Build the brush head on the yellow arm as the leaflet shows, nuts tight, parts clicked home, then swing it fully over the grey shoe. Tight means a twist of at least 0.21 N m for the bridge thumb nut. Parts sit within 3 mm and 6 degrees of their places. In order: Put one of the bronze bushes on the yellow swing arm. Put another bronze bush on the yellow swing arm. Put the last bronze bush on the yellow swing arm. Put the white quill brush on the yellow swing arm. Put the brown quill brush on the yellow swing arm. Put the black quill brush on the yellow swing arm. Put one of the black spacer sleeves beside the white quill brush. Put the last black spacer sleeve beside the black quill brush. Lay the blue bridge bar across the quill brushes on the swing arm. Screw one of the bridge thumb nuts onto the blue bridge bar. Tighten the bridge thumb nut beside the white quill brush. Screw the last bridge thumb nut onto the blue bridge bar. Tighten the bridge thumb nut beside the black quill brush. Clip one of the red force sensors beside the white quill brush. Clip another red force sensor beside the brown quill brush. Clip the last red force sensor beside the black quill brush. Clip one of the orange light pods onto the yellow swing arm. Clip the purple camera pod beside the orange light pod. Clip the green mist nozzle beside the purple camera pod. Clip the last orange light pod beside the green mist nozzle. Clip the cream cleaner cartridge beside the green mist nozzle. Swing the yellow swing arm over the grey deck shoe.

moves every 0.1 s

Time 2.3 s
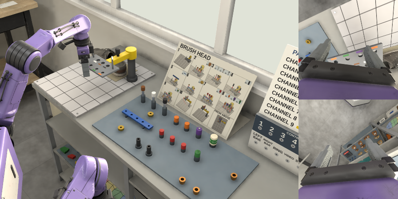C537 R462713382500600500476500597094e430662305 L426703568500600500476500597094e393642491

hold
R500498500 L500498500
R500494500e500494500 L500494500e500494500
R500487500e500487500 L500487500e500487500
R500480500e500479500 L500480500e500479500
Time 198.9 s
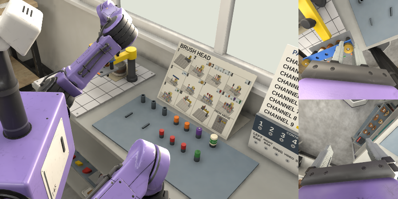C537 R496672353500600500503500600094e444620287 L455691574500600500504500400026e474619493

L500500499500572500500e497496499
L500500499500572500500
L500500499500572500500e496495499
L500500499500573500500
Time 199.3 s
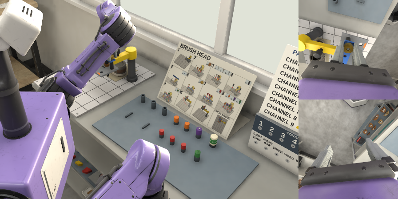C537 R496672353500600500503500600094e444621287 L455691573500600500425500434026e473617493

L499500499500573500500e494493500
L499500499500573500500
L499500500500572500500e493493500
L500500500500572500500
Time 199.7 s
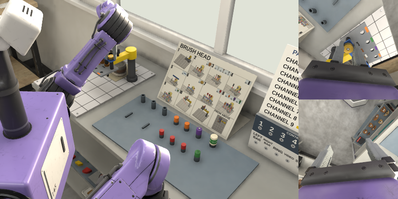C537 R496672353500600500503500600094e444620287 L455691573500600500401500516026e470615493

L500500500500572500500e491492500
L500500500500573500500
L500500500500573500500e489491501
L500500500500573500500
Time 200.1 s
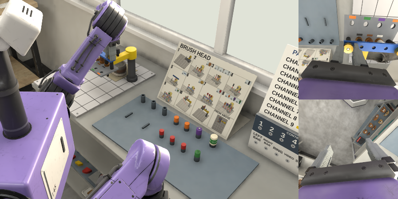C537 R496672353500600500503500600094e444621287 L455691573500600500450500587026e466611494

L500500500500572500500e488490501
L500500500500572500500
L500500500500572500500e484490502
L501500500500573500500
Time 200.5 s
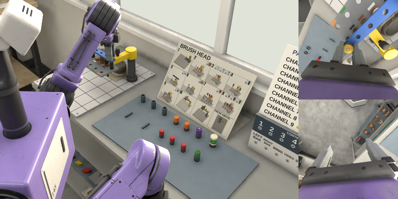C537 R496672353500600500503500600094e444620287 L455691574500600500535500594026e461608495

L501500500500573500500e481489503
L501500500500573499500
L501500500500571499500e478489504
L501500499500552500500
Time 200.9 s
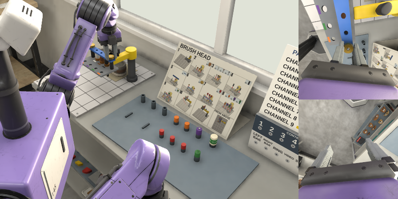C537 R496672353500600500503500600094e444620287 L455691574500600500595500531026e454604496

L501500499500528500500
hold
hold
hold
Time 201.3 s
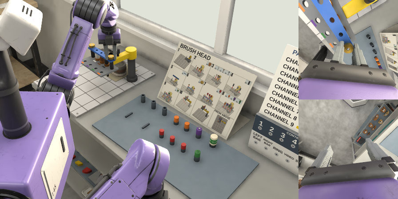C537 R496672353500600500503500600094e444620287 L455691574500600500600500507026e452603496

L500499499500500500512
hold
hold
L500500500
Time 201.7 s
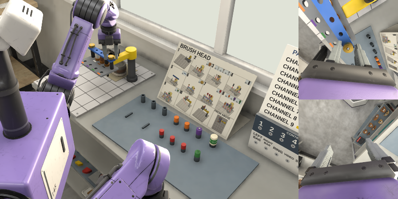C537 R496672353500600500503500600094e444620287 L455691573500600500600500507038e452603496

L500500500500498500500
L500500500500481499500
L500500500500459499500
L499500500500441500500e520510497
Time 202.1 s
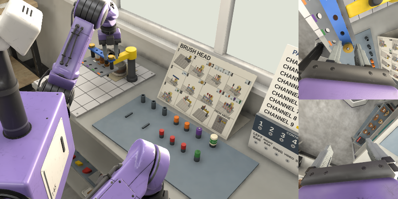C537 R496672353500600500503500600094e444620287 L455691574500600500596500527038e453603496

L499500500499434500500
L500500500499432500500e522512497
L500500500500432500500
L499500500500431500500e519512496
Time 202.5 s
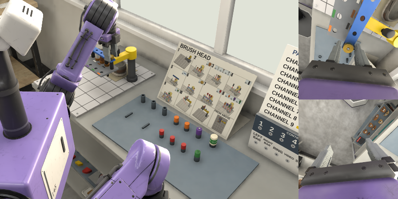C537 R496672353500600500503500600094e444620287 L455691574500600500546500589038e461607495

L500500499500432500500
L500500499500432500500e515511498
L500500499500432500500
L500500499499431500500e513510499
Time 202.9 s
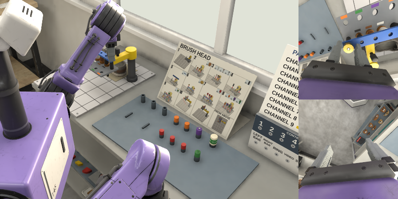C537 R496672353500600500503500600094e444620287 L455691573500600500475500597038e466611494

L500500500499431499500
L500500500500432499500e511510499
L500500500500432500500
L500500499500432500500e510510499
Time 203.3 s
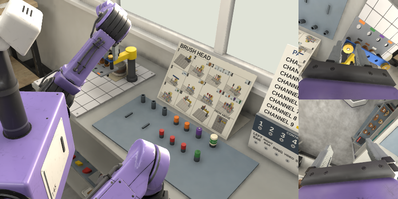C537 R496672353500600500503500600094e444621287 L455691573500600500407500536038e470614493

L501499500500432500500
L501500500500432499500e508508500
L501500500500431499500
L500500500500431500500e506507501
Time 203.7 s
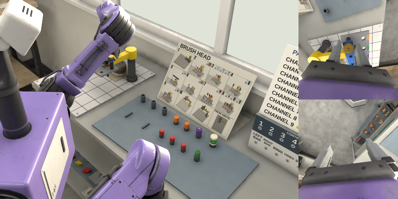C537 R496672353500600500503500600094e444620287 L455691573500600500406500465038e473617493

L500500500499433500500
L500500500500451500500e504506501
L500500500500473499500
hold
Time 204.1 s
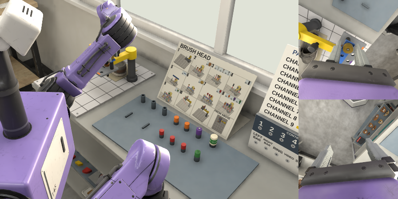C537 R496672353500600500503500600094e444621287 L455691573500600500455500411038e474619493

L500500500500498500500
hold
L500500500
L500500500500500500462
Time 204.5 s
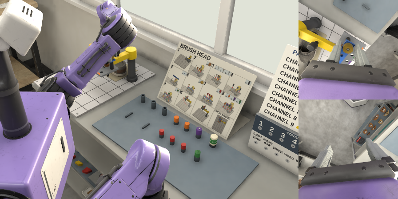C537 R496672353500600500503500600094e444621287 L455691573500600500457500410038e474619493

hold
hold
hold
L499499500500502500500
L499500500500519500500
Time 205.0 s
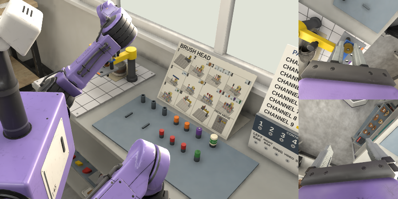C537 R496672353500600500503500600094e444621287 L455691573500600500456500410026e474619493

L499500500500542500500e497497500
L499500500500559500500
L499500500500566500500e496495500
L499500500500568500500
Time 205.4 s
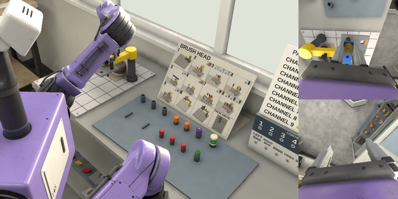C537 R496672353500600500503500600094e444621287 L455691573500600500413500451026e472617493

L499500500500569500500e495494500
L499500500500569500500
L500500501500569500500e493493500
L500500501501569500500
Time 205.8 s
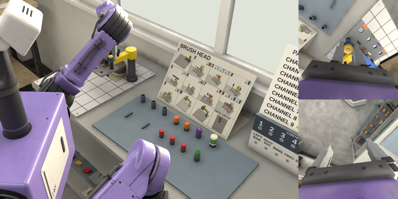C537 R496672353500600500503500600094e444620287 L455691573500600500405500532026e470615494

L500500501501569500500e491492500
L500500501501569500500
L500500501500569500500e490491501
L501500501500568500500
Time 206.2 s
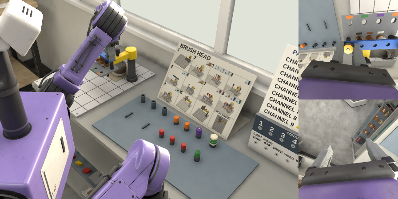C537 R496672353500600500503500600094e444621287 L455691573500600500452500587026e466611494

L501500501500568500500e488491501
L501500500501569500500
L501500500501569500500e485490501
L501500500500569500500
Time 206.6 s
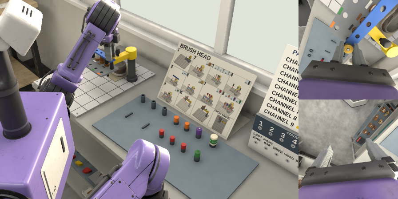C537 R496672353500600500503500600094e444621287 L455691574500600500542500591026e461608495

L501500500500567500500e483490503
L501500499500550499500
L501500499500528499500
hold
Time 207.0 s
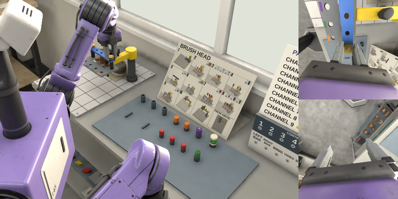C537 R496672353500600500503500600094e444621287 L455691574500600500588500548026e456605496

hold
hold
L501500499500500500512
hold
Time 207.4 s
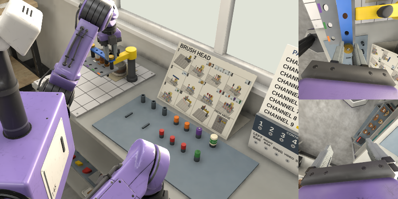C537 R496672353500600500503500600094e444621287 L455691574500600500589500546026e456605496

hold
hold
L500499500
L500491499500498500500
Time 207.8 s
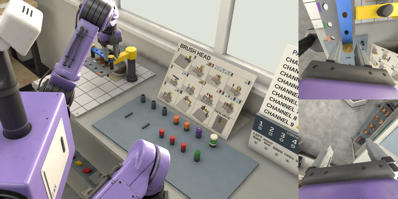C537 R496672353500600500503500600094e444621287 L455691574500600500589500546038e456605496

L501482498500496500503
L510476490500490500500
L520477480500483500500e511495475
L531488470500479500500e519498469
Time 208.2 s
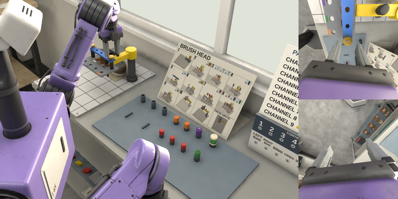C537 R496672353500600500503500600094e444620287 L458684571500600500583500555041e457603491

L538500465500477500500e523502466
L540513463499477500500e523505468
L539522463499477500500e523508470
L538527464499477500500e522510472
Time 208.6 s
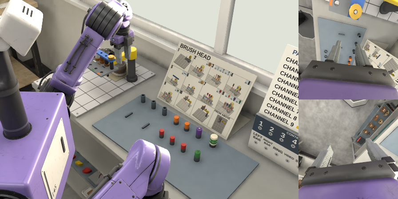C537 R496672353500600500503500600094e444620287 L472687558500600500564500576041e465604479

L537528464499477500500e521512473
L538528465500477499500e520513474
L538528464500477499500e518514474
L538529464500477499500e517515475
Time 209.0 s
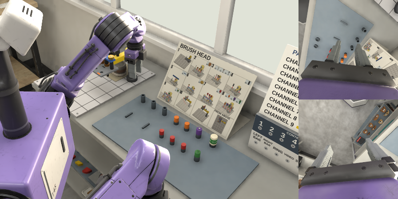C537 R496672353500600500503500600094e444620287 L485697546500600501540500592041e473609469

L537529465499477500500e516516476
L537529465499477500500
L537529465499477500500
L537529465500477499500
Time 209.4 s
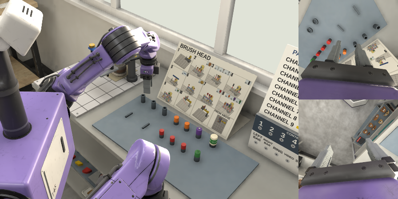C537 R496672353500600500503500600094e444620287 L497706535500600500516500599041e478615461

L537529465500477499500
L537528465500477499500e512520479
L538528464500477500500e512522480
L538529464499477500500e510519484
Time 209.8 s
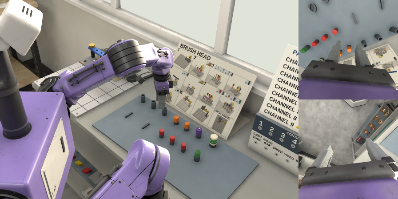C537 R496672353500600500503500600094e444620287 L511718521500600500484499599041e482622453

L537529465499477499500e506511494
L535527467500477499500e504507500
L533525470500477499500e504507502
L527520475500477499500e504506502
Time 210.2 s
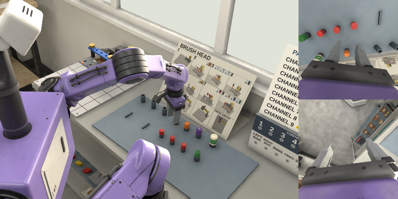C537 R496672353500600500503500600094e444621287 L523727510500600500460500592041e485626451

L520515481500478499500e504507501
L512509488500484499500
L505504494500491500500
hold
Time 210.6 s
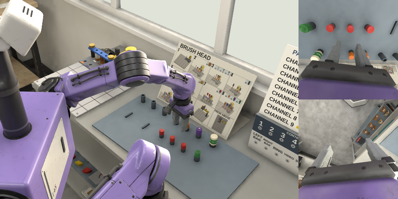C537 R496672353500600500503500600094e444621287 L530732504500600500439500579041e486628451

hold
hold
L493506495e498496501
L486513489e497493501
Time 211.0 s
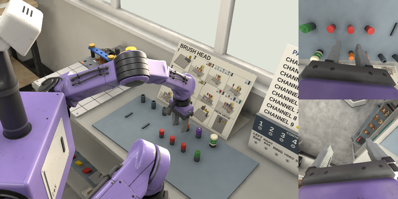C537 R496672353500600500503500600094e444621287 L529733503500600500438500579041e485627451

L480522485
L479527485e499497503
L485527489e501500508
L492522494
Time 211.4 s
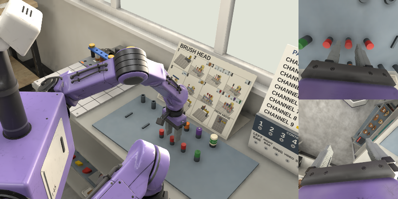C537 R496672353500600500503500600094e444621287 L522742498500600500439500579041e485626452

L498513498
L500506500
hold
hold
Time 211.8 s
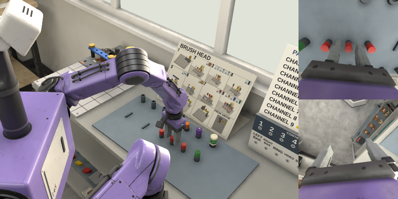C537 R496672353500600500503500600094e444621287 L522744498500600500439500579041e486627454

L499500500500500500460
hold
L500500500
hold
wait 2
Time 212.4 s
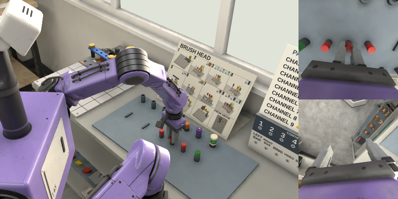C537 R496672353500600500503500600094e444621287 L522744498500600500439500579019e486627454

L500488500
L498477501500499500500
L493467508500494500500
L485465516500488500500
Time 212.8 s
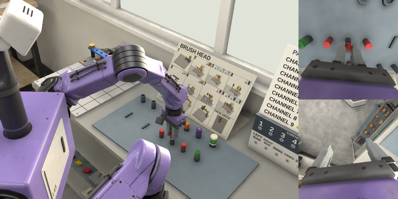C537 R496672353500600500503500600094e444621287 L521738498500600500437500578019e483623453

L476463527499483500500e486478503
L468463535499480500500
L464462540500479500500
L462462542500479500500
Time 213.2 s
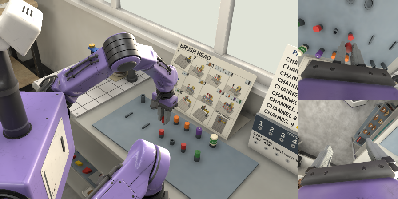C537 R496672353500600500503500600094e444620287 L512725509501600500421501562019e478615455

L461462543500479501500
L460463543500479501500
L460464544500480501500e488488514
L461464544500480501500e490490515
